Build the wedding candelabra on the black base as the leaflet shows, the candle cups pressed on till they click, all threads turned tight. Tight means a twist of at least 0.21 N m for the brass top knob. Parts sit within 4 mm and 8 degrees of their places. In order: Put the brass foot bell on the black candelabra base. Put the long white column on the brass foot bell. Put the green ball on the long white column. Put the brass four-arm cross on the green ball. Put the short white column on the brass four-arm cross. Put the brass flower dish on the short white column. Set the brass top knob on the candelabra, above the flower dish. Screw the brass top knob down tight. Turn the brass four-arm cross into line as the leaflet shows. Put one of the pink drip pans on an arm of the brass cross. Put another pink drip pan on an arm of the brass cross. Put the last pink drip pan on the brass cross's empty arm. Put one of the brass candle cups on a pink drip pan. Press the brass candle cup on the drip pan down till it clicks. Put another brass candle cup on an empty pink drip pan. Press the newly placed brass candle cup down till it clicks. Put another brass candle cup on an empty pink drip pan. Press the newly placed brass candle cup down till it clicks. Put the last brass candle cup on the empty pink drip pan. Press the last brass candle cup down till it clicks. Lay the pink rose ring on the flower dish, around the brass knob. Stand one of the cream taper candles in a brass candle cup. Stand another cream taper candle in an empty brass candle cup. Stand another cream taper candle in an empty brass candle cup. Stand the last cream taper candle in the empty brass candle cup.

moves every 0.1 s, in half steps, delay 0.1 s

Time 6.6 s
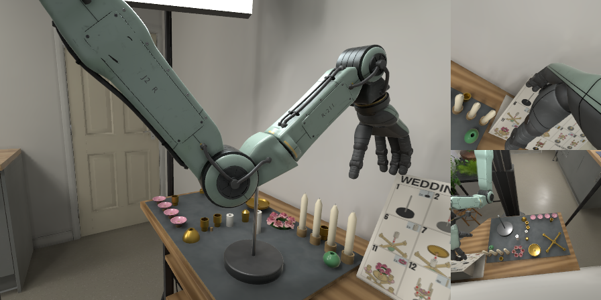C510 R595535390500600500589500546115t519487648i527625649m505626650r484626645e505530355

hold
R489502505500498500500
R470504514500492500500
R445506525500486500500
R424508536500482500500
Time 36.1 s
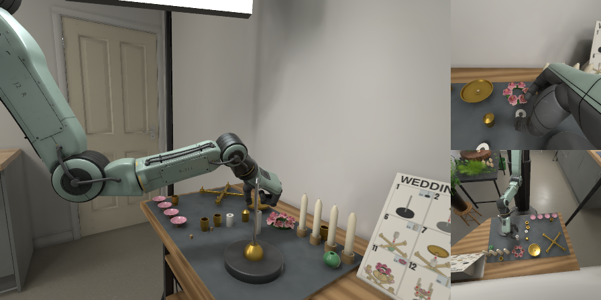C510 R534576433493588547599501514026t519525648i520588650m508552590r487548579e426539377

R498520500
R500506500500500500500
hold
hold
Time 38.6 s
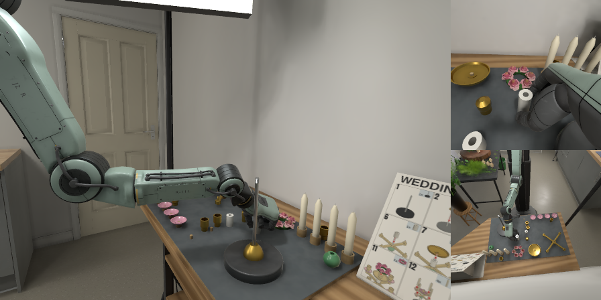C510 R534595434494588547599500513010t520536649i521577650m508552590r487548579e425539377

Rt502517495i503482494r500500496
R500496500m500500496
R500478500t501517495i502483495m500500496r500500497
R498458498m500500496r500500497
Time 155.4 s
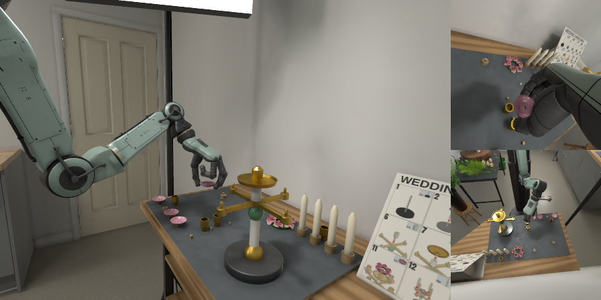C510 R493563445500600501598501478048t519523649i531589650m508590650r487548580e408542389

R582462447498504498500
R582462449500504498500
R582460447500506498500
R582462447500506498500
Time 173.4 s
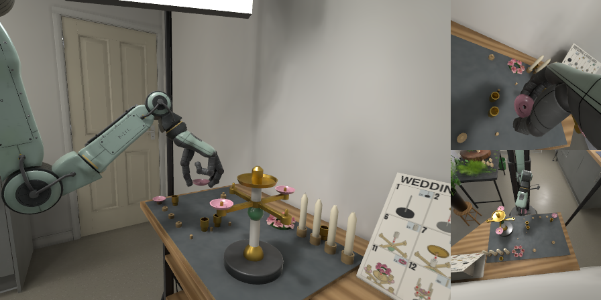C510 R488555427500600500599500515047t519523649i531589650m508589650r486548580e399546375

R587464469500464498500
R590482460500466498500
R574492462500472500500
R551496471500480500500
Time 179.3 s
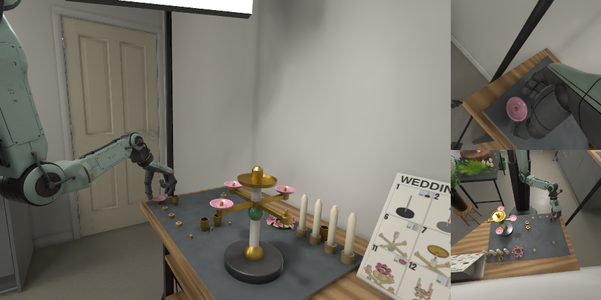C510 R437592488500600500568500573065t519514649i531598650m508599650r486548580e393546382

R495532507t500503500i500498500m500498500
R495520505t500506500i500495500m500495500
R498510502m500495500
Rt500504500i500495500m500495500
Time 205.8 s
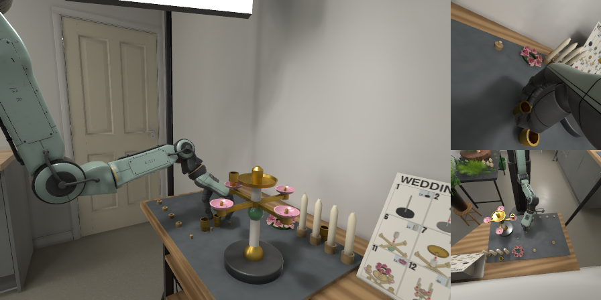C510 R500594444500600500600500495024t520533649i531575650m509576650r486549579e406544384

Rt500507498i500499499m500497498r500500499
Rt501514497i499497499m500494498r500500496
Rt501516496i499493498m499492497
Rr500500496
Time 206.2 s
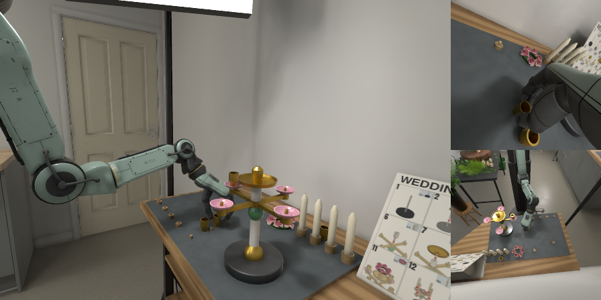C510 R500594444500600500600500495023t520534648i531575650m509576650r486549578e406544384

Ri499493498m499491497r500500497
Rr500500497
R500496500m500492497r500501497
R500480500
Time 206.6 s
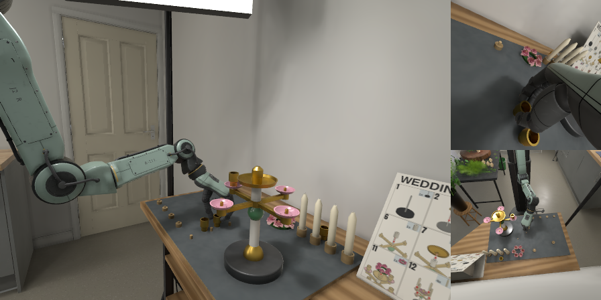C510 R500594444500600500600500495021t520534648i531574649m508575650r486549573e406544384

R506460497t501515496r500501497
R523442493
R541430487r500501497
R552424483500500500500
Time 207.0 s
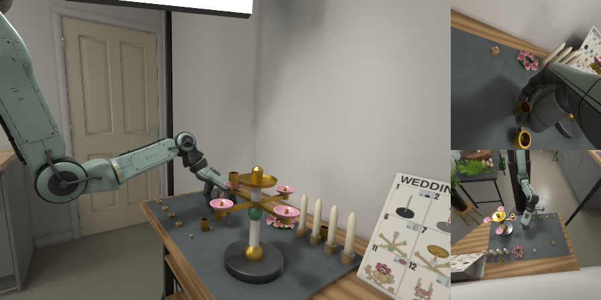C510 R502586444500600500600500495021t520534648i531574649m508575650r486550570e408543385

R558422480
R560422480r500501499
R560422478
R561422476
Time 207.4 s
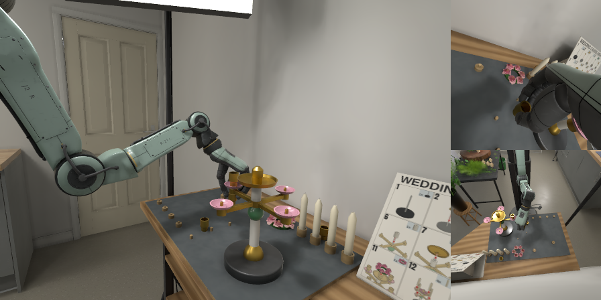C510 R514569440500600500600500495021t520534648i531574649m508575650r486551568e418540389

R561426472
R562432462
R562440452
R561450440
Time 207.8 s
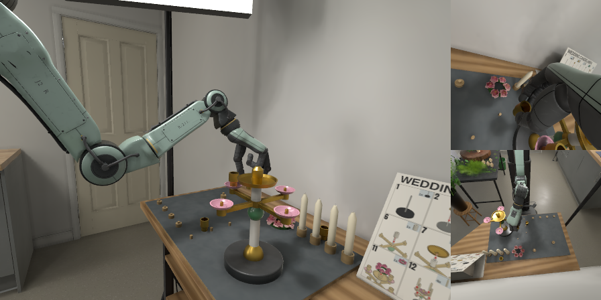C510 R528553433500600500600500496021t520534648i531574649m508575650r486551567e431534392

R560460430
R557466424
R553474425
R541484438500500498500
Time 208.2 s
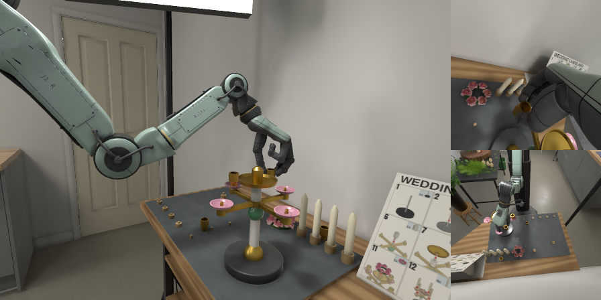C510 R541543418500600500600500496021t520534648i531574649m508575650r486551567e442529388

R527492456
R511496476
R503498494
hold
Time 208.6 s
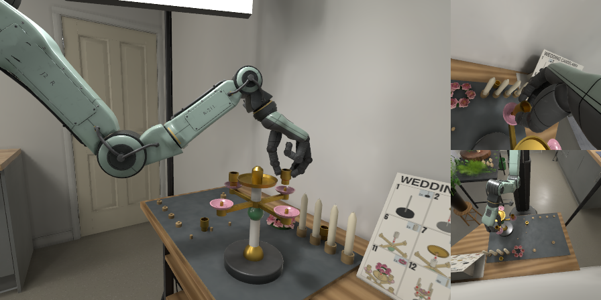C510 R548541408500600500600500496021t520534648i531574649m508575650r486551567e446527384

hold
R500512502
R500522502
R498526502
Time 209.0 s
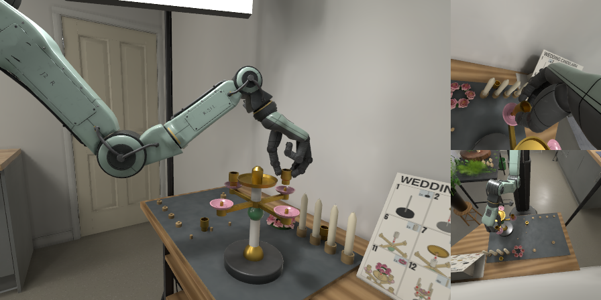C510 R548542408500600500600500496021t520534648i531574649m508575650r486551567e446527384

R498522502
hold
R500504500
hold
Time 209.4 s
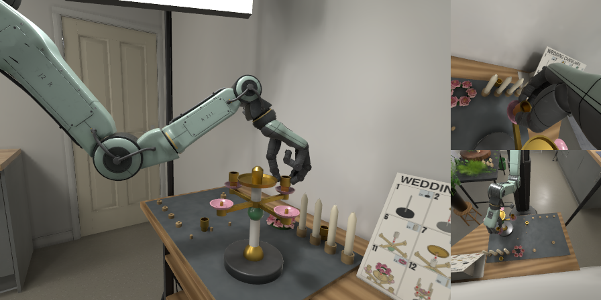C510 R548546408500600500600500496021t520534648i531574649m508575650r486551567e444529384

hold
Rt500511498i499495499m500494498
R500502500t500504499i500498499m500498499
Rt500499500i500501500m500501500
hold
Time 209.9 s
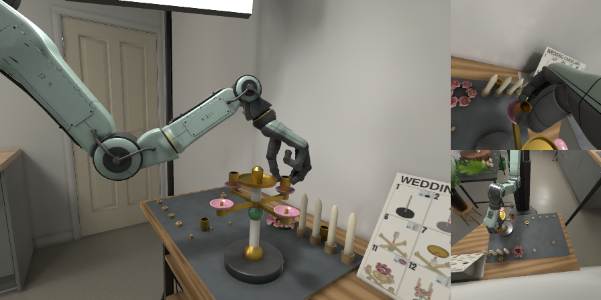C510 R548546408501600500600499496022t520534649i531574649m508576650r486551567e444529384

Ri500501500m500501500
Rt500499500i500501500m500501500
R500500500t500497500i500503500m500503500
Rt500496500i500504500m500504500
Rt500497500r500499501
Rt499500500i500503500m500502500r500498506
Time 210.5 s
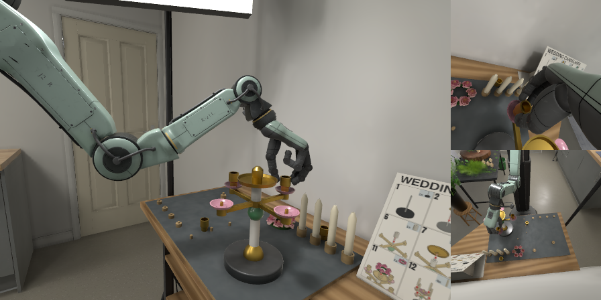C510 R548547408500600500600500496030t520530649i531578650m508580650r486551567e444529384

Rt500501500
Rr500499507
R500498500t500501500r500499506
R496484501i500501500r500499506
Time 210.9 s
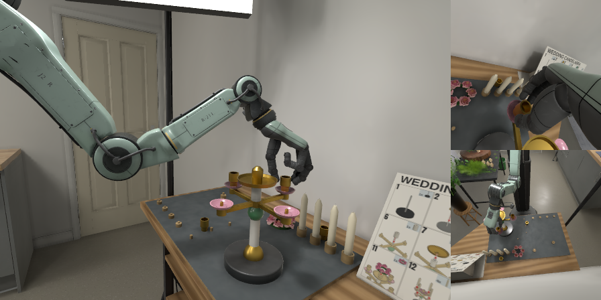C510 R548546408500600500600500496032t520530649i531581650m508582650r486549574e444529384

R494470501500500502500t500502500i500500501m500498500
R496470501t500505500i500496500m500495500
R498480500t500508500i500492500m500495500
R498492500t500505500i500494500m500494500
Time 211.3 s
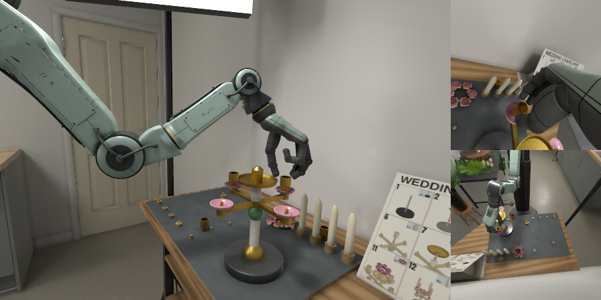C510 R547542408500600500600500495029t520532649i531580650m508580650r486548580e446527384

R500498500t500504500i500495500m500494500
Rt500504500i500496500
R500502500t500504499i500497499m500498499
Rt501519494i498490497m499491496r500500497
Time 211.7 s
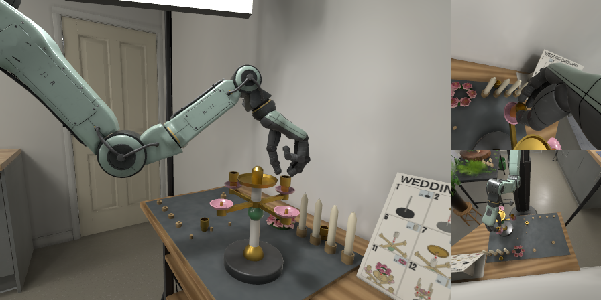C510 R547541408500600500600500495015t520539649i531573650m508572650r486548580e446527384

R500504500t500501500i500499500m500499500r501500500
R500506500t501508498i499496499m500496499r500500499
R500510500t499491503i501505502m500504502r500500502
R500516500m500503501
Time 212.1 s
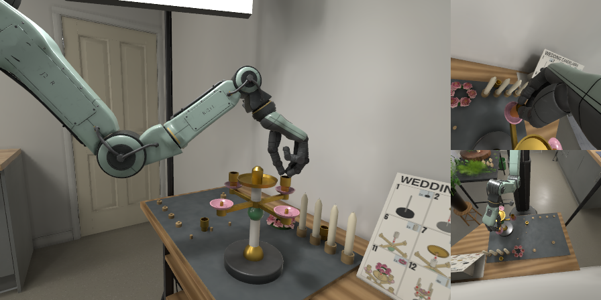C510 R547541408500600500600500496002t520547647i530568649m508568649r487548579e446527384

R500522500
R500530500i501504501
R500536500500500502500i501504501m500503501
R500542500i501506502m500504502
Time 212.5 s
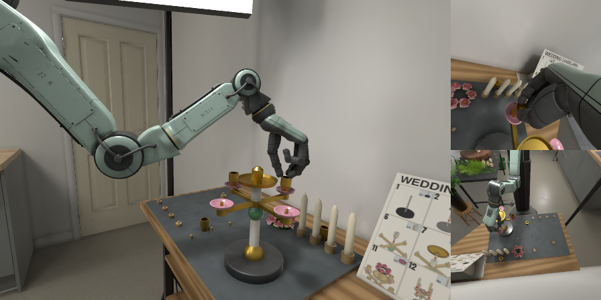C510 R547542409501600500600499496008t519541649i530568649m508569648r487548580e445528384

R500544500m501505503
R498544500t500501500i502508503m501506503
Ri502509504m501507504
Ri502510504
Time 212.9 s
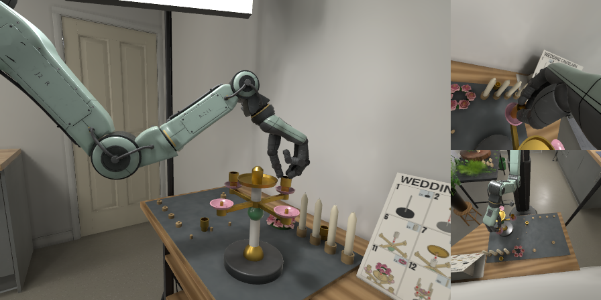C510 R548543408503600501600497495008t519540649i530567648m508568648r487548580e444528384

Ri502511504m501508505
R500542500t500499500i502513504m501510505
R500530500t500495500i502518504m501515505
R498518500t500490500i502524503m500520504
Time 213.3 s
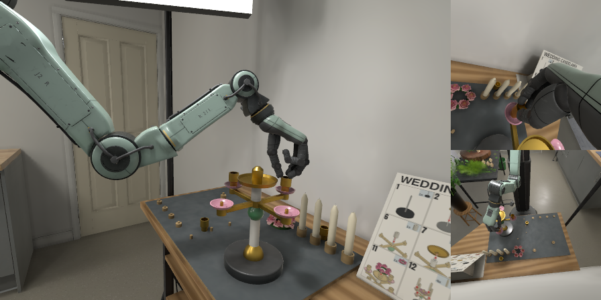C510 R547542408503600501600497495009t519541649i530568649m508569649r487548580e444528384

R500506500t500491500i501526502m500522503
R504500499i501524501m500520503
R506498499t500498500i499500499m500516502
Ri499489499m500496499
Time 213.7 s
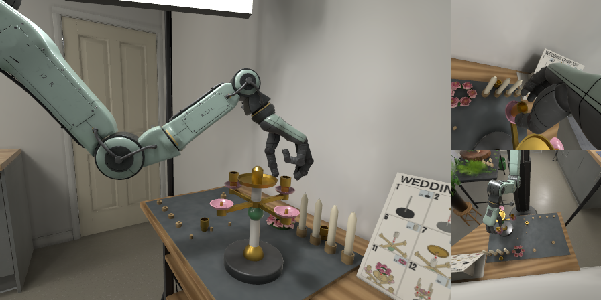C510 R547542408500600500600500496043t519531649i531595651m508592652r487548580e445528384

R496504501i499488499m500489498
R498512500i500493499m500489498
R500518502
R504518501t500501500i500498500
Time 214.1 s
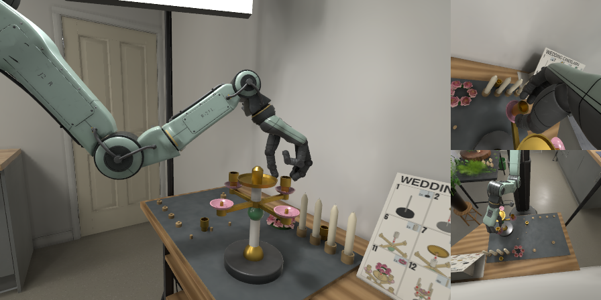C510 R547544408500600500600500496033t519531649i531582650m508583650r487548580e445528384

R504512499t500504500i500495500m500496500
Rt500505500m500492500
R498500500t500505500i500495500m500495500
Rt500505500i500495500m500500499
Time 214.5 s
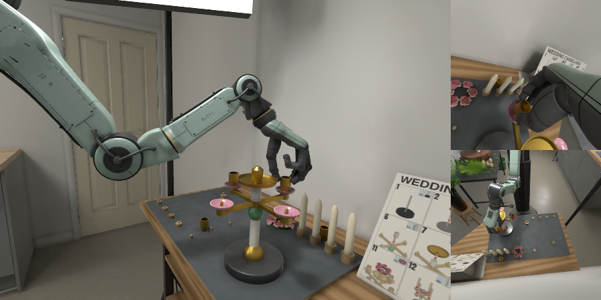C510 R548546408500600500600500496025t519534649i531577650m508578650r487548580e444529383

Rt500501499i500499499m500498499
Rt501505499i500498499m500495499r500500498
R498496500t501507498i499497499m500494499r500500496
R498490500
Ri499496499r500500496
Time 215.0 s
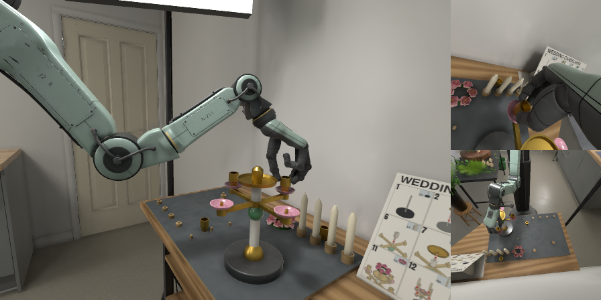C510 R547546408500600500600500496023t520536649i531577650m508578651r487548577e444529384

R498492500t500507498m499493497r500500497
Rt500509497i499495498r500500497
Rt500509498r500501497
Rt500506498i500496499m500494498r500500498
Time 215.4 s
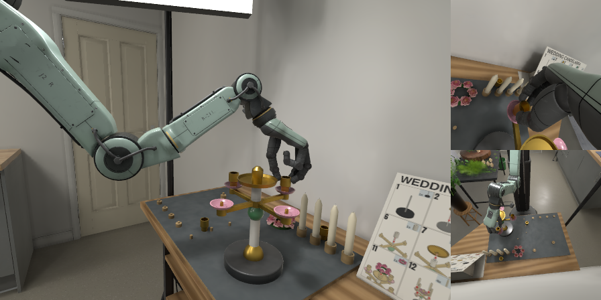C510 R547545408500600500600500496022t520536648i530576650m508578650r487548573e444528384

R498496498t500502500i500499500m500498500r500500501
Rt500499500i500501500m500501500
hold
R498500500t500499500i500501500m500501499
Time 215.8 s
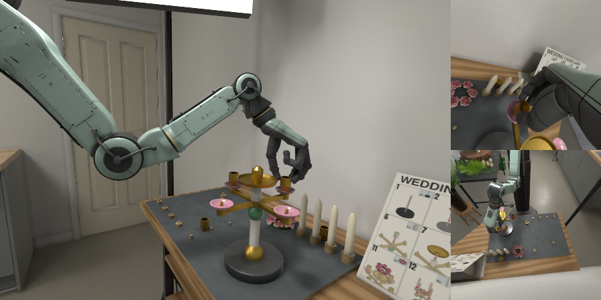C510 R547545408500600500600500496025t520535649i531578650m508579651r487549573e444528384

Rt500499500i500501500m500501500
R498504500t500497500i500503500m500503500
Rt500496500i500505500m500504500r500500502
R500502500t500496500i500504500m500502499r500500504
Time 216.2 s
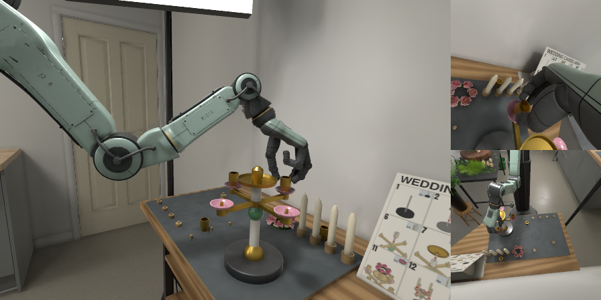C510 R547545408500600500600500496029t520533649i531580650m508582651r487549574e444529384

Ri500502500r500500505
hold
R500496500r500500502
R498476500
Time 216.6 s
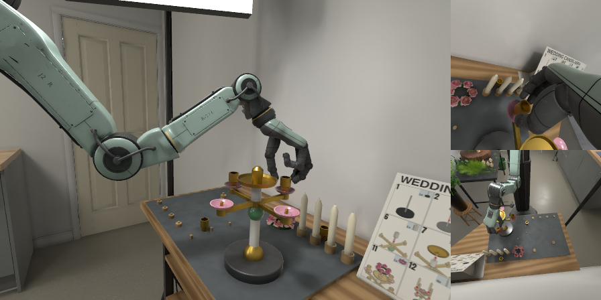C510 R547545408500600500600500496034t519530649i531583650m508583650r487549579e444529384

R493458507500502500500t500498500i500501500m500501500r500500501
R470468530500506500500t500495500i500504500m500504500
R444492553500512500500t500496500
R430514567498514500500
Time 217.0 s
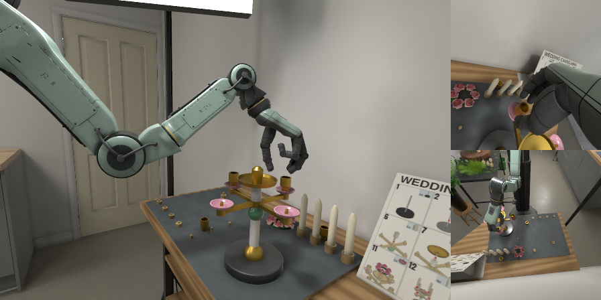C510 R543539413500600501600500492039t519527649i531585650m508585650r487549580e445528386

R424528570498514500500
R428542566500510502500
R431552559500506502500
R434560555500504502500
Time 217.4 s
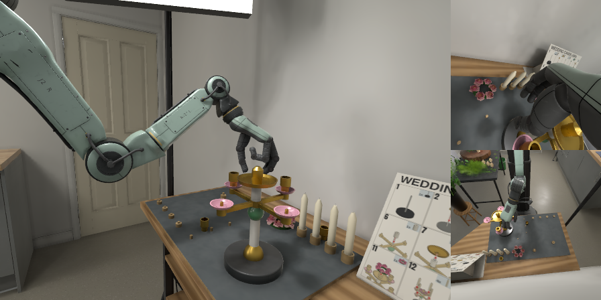C510 R527546428500600500599500483042t519526649i531587650m508587650r487549580e433533392

R436566553500504502500
R436570549
R433570541
R430570519502502500500
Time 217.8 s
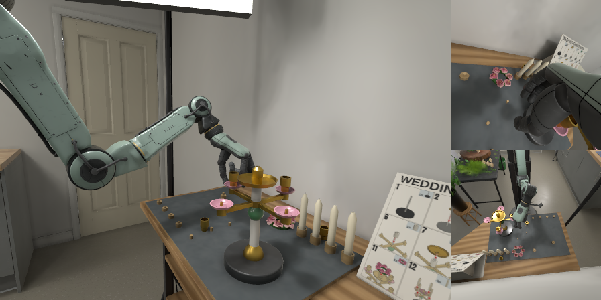C510 R512561439500600500598500481042t519526649i531587650m508587650r487549580e421538392

R425570499
R425570481500502500500
R432568472500502502500
R453562480500502502500
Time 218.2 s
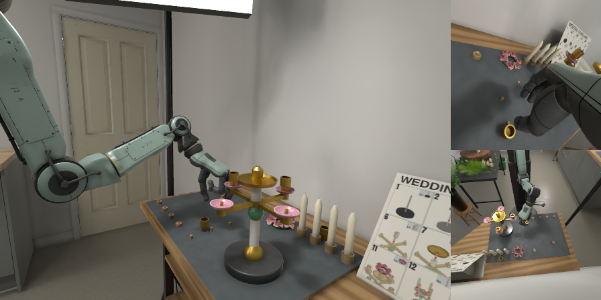C510 R496577438500600500598500479042t519526649i531587650m508587650r487549580e407544385

R475550493
R490528499
R498508500
R500500500
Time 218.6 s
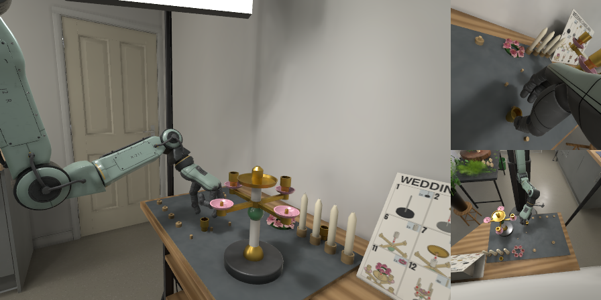C510 R491585436500600500598500478042t519526649i531587650m508587650r487549580e400545379

hold
R500502500
R498516500
R496530502
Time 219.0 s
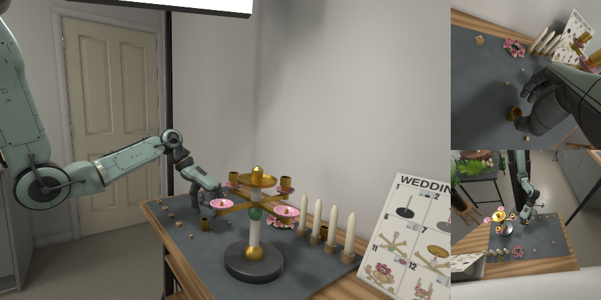C510 R491586436500600500598500478042t519526649i531587650m508587650r487549580e400545379

R492534503
R492532501t500502500i500498500m500498500
R494522501t500506500i500495500m500495500
R496510501i500495500
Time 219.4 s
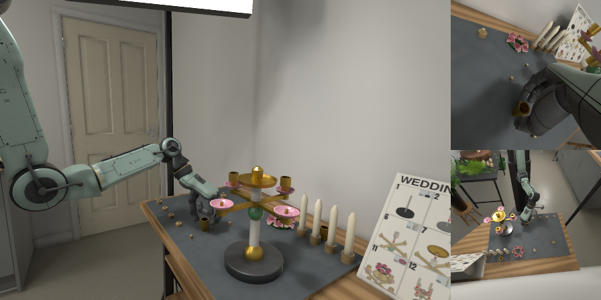C510 R489593436500600500598500478040t519527649i531586650m508586650r487549580e399546378

Ri500495500m500495500
Rt500504500i500495500m500495500
Ri500495500m500495500
Rt500504500i500495500m500495500
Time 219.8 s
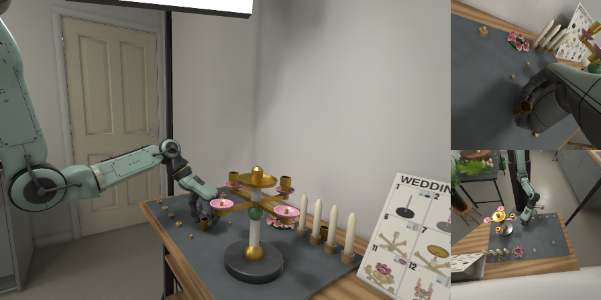C510 R489594436500600500598500478027t520533649i531579650m508579650r487549580e398546378

Rt500504500i500495500m500495500
Rt500499500i500495500m501500500
Rt500503499i500498499m500498499
Rt501510498i499497499m500496498r500500498
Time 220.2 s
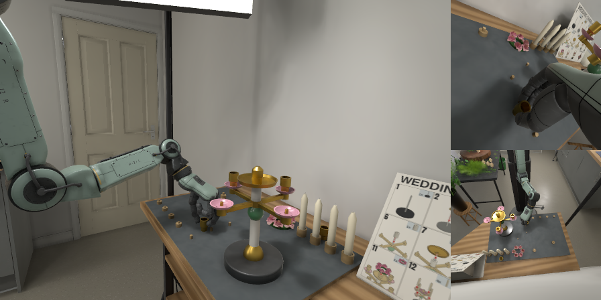C510 R489594436500600500598500478024t519533649i531575650m508577650r487549580e399546378

Rt501516496i499496498m499493497r500500496
Rt501512497m500495498
Ri499494498m500494498r500500496
Rr500500497
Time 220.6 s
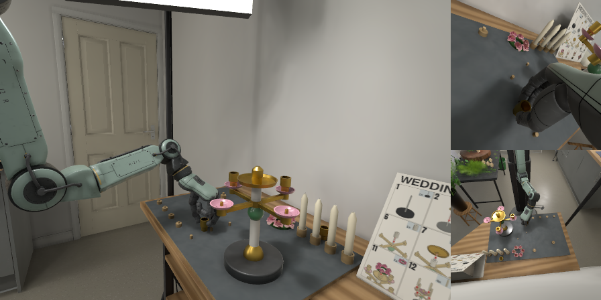C510 R489594436500600500598500478021t519536648i531575650m508576650r487549576e399546378

R500496500t501511497m500493498r500500497
R500478498t501512497r500501497
R498458496r500501497
R492442481r500501497
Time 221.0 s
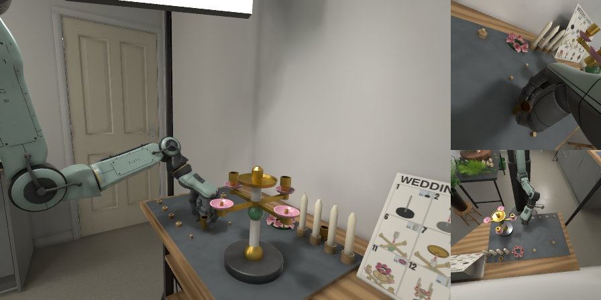C510 R489590436500600500598500478021t519535648i531575650m508576650r487549572e399546378

R483430464t502513496i499493498r500501497
R480424450t502515496m499492497
R481420444i499492498r500501498
R488420441r500501499
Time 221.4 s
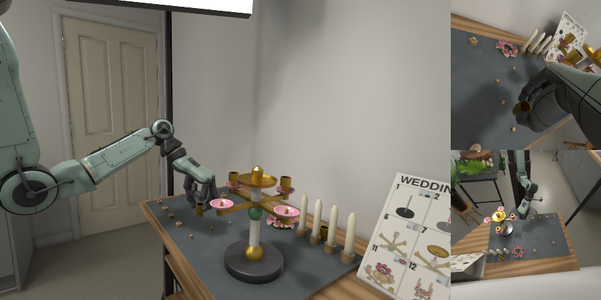C510 R485575428500600500598500478021t520536648i531575650m508576650r487551569e396546375

R498420440
R508422438
R516424435
R523430430
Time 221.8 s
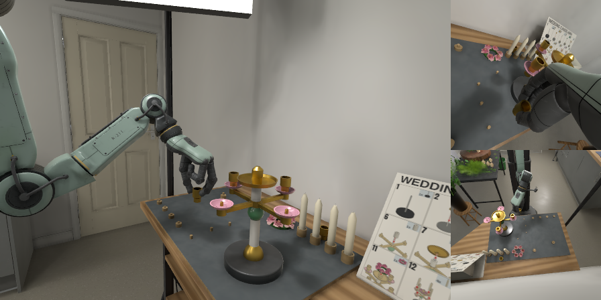C510 R485557414500600501598500478020t520536648i531575650m508575650r487551568e396546373

R531438425
R538452421
R546464418
R550474417
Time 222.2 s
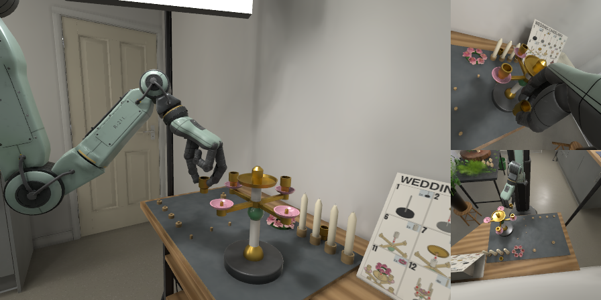C510 R492545398499600501598501478020t520536648i531575650m508575650r487551568e403546374

R548480419
R540488434
R528492454
R513494478
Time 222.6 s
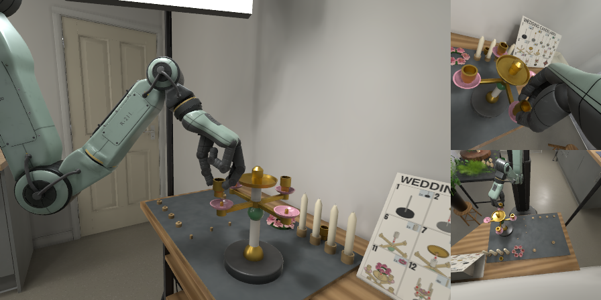C510 R502541382499600501598501478020t520536648i531575650m508575650r487551568e411544372

hold
R500500500
hold
R500502500
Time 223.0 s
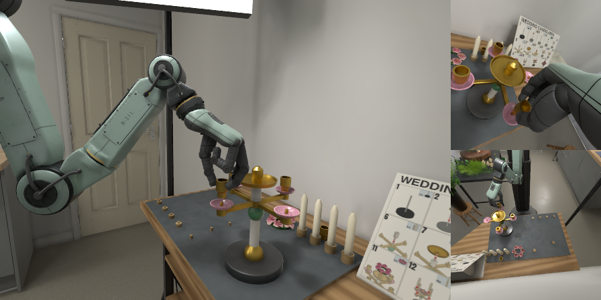C510 R503541380500600500598500478020t520536648i531575650m508575650r487551568e413544371

R500510500
R498520500
R498526500
R500522502
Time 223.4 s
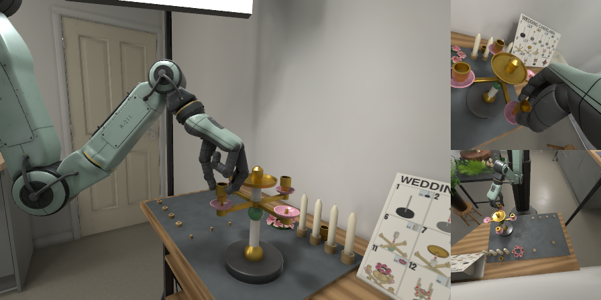C510 R503544380499600500598501478020t520536648i531575650m508575650r487551568e411544371

R500514500
R500504500
hold
hold
